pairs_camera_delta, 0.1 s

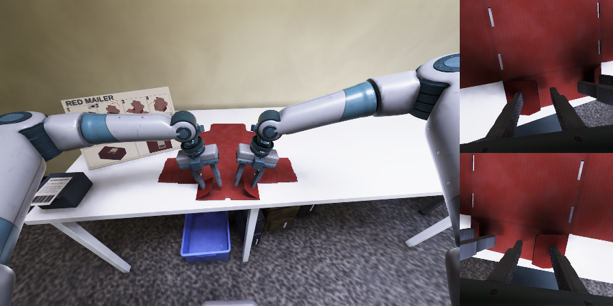R 57 114 630, -22 74 63, 98 16 14, 55. L -71 116 629, 22 73 64, 98 -17 -14, 55. Base. Head -1 41. Camera 544, 0 -76 -66

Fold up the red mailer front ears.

R: position x=+0 y=+14 z=+12 rotation rx=+0.0 ry=-0.1 rz=+0.2 | L: position x=+0 y=+14 z=+12 rotation rx=+0.1 ry=+0.1 rz=-0.2 | base forward=+0 left=+0 turn_left=+0.0
